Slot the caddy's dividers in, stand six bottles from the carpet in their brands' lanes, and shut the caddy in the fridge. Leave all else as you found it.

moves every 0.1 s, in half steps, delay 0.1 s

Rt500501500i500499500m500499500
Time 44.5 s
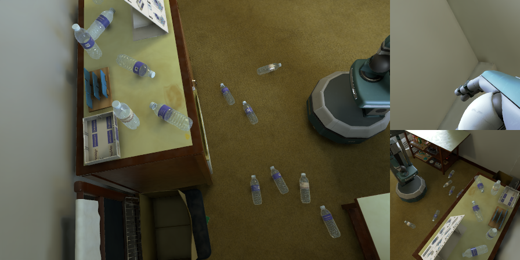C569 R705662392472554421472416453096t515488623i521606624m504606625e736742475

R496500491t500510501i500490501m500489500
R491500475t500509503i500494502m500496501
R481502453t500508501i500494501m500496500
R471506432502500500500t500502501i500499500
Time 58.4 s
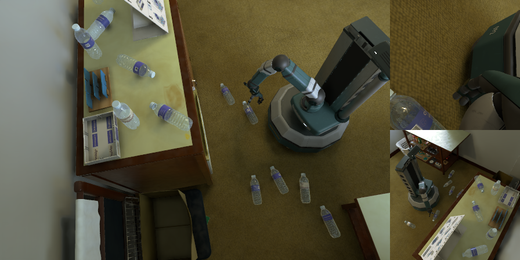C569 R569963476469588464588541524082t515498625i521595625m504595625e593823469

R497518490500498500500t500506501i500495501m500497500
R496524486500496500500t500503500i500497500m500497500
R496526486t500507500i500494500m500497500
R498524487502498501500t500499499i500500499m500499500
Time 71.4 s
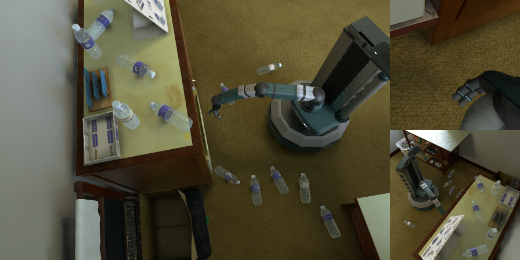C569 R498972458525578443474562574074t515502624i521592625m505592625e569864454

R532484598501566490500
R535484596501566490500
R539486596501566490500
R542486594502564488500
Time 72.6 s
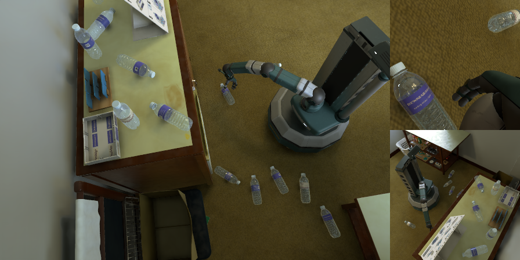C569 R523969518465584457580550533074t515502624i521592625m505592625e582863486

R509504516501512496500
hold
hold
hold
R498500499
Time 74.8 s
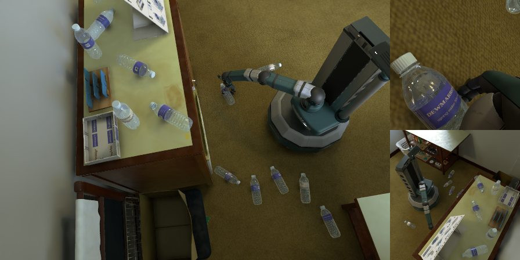C569 R517991515462584461580551533076t515502624i521594624m505592625e580884483

hold
Rt500505500i500491501m499495500
Ri500492501
Rt500505500m499500500
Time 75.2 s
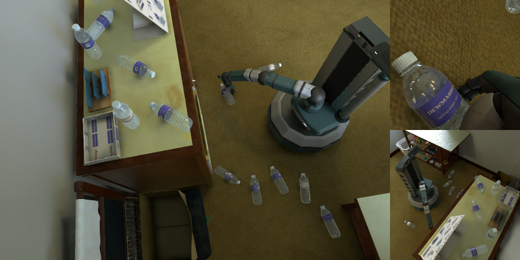C569 R517991514463584461580551533073t515504624i522594625m504590625e580884482

Rt500505500i500493500m500502500
Rt500504500
Rt500499500i500494500
Ri500494500
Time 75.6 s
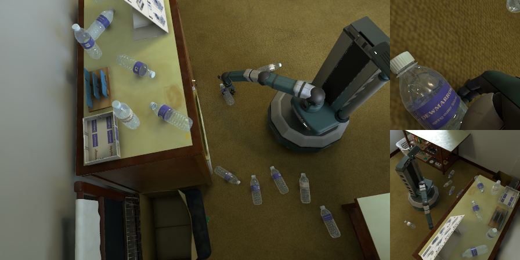C569 R517992514463584461580551533064t515509624i521585625m504591625e580884482

Ri500494500m500501500
Ri500494500
Rt501513500i500494500m500496500
Rt502526498i500487499m500492500
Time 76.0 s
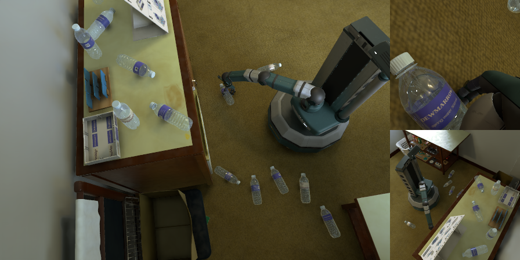C569 R518992514463584461579551533065t515505624i521581625m504591625e580884483

Rt503537494i499480497m500488499
Rt503533494
Rt503534492i499474495m500491498
hold
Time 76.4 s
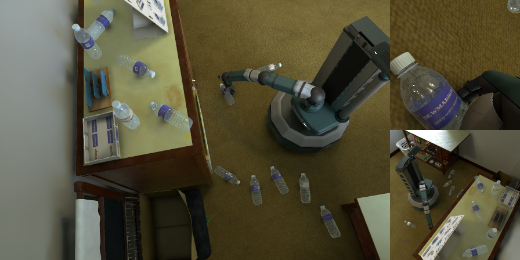C569 R518992515462584461579551534055t514512624i521582625m504584625e580884483

Rt503532493
hold
R500496500
R500486500
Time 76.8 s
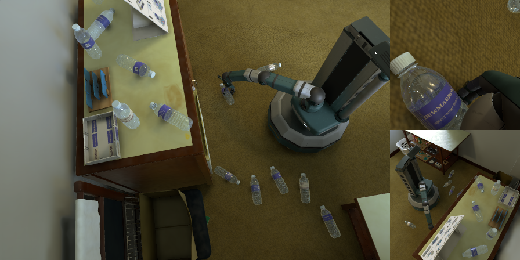C569 R518992515462584461579551533055t514512624i521581625m504583625e580884483

R501466498
R499442497
R495428490497494497500
R492428474492484491500
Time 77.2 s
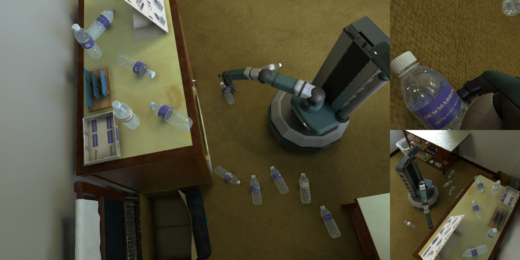C569 R518983514463584461579551534055t514512624i521581625m504583625e579874483

R488444449487474487500
R481466424484464484500
R480484404482456485500
R480492392483452488500
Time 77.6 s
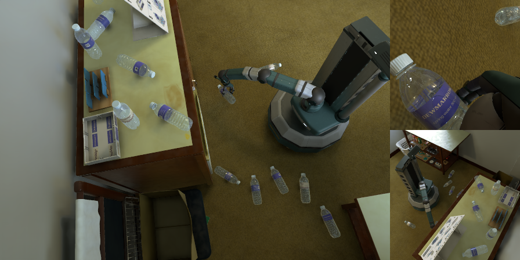C569 R515974500481582446575547546055t515512624i521581625m504583625e575875475

R482496386485452493500
R487500384485452495500
R488502386486452497500
R492506385486452497500
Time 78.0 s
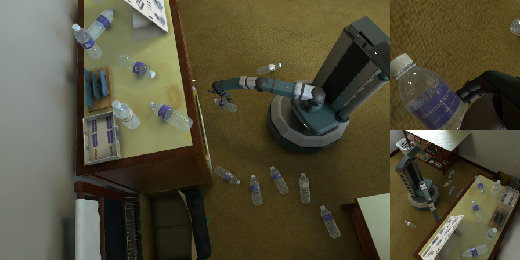C569 R513973474507576435558550565055t515512624i521581625m504583625e570877462

R495506384487450500500
R497508383487450502500
R499508384487450506500
R501508384489450509500
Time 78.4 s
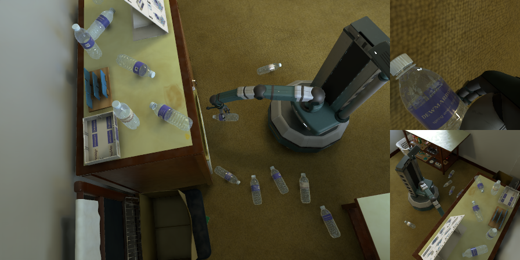C569 R513975447532569435531557576055t515512624i521581625m504583625e567877447

R499506384487450513500
R497506383489450515500
R491504383489450520500
R485502381489450526500
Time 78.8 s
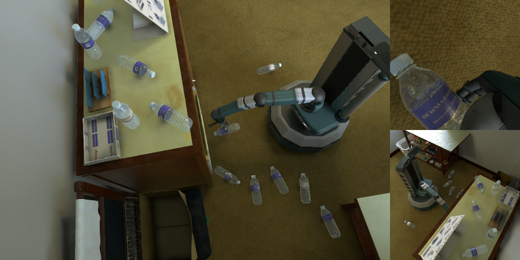C569 R513977421549568445494565576055t515512624i521581625m504583625e567873431

R483500382488452530500
R481494382488452534500
R485490383487452538500
R492486381488454540500
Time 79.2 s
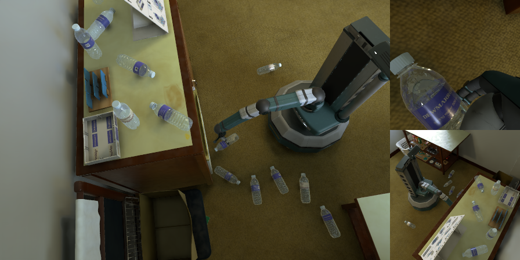C569 R510978395551575458453565560055t515512624i521581625m504583625e570866417

R504484383488454542500
R516482383488452542500
R532480386488454540500
R546480389490454537500
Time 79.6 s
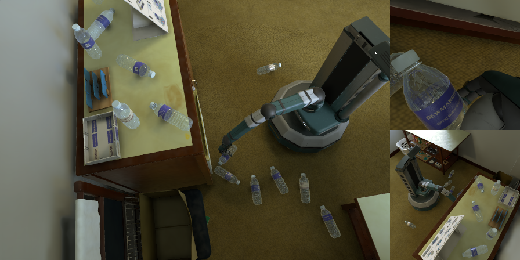C569 R512976369540586468418549531055t514513624i521581625m504583625e577855404

R557480393490452535500
R567480396493452533500
R573480398494452532500
R576480401496452530500
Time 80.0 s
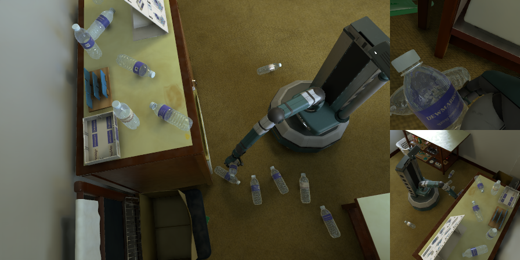C569 R525973347527593475404526495055t514513624i521581625m504583625e585847393

R579478402497452528500
R579478402497452528500
R579478402497454528500
R581480403499454527500
